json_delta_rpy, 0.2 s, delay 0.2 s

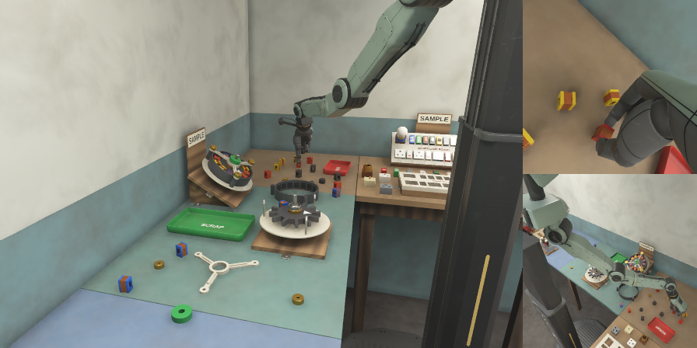R 474 -578 38, -1 16 -99, 10 -98 -16, 9, tips 20 36 148, 21 76 150, 8 52 89, -13 48 80. Base. Camera 204 1029 512, 26 -91 -32, -96 -27 0

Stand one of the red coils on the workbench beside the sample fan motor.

{"arm": {"grip": 0.00, "thumb": {"thumb_x": 1.0, "thumb_y": 5.2, "thumb_z": -1.8}, "index": {"index_x": 1.3, "index_y": -5.6, "index_z": -1.7}, "middle": {"middle_x": 0.0, "middle_y": -1.0, "middle_z": -4.1}, "ring": {"ring_x": 0.0, "ring_y": 0.7, "ring_z": -4.0}}}
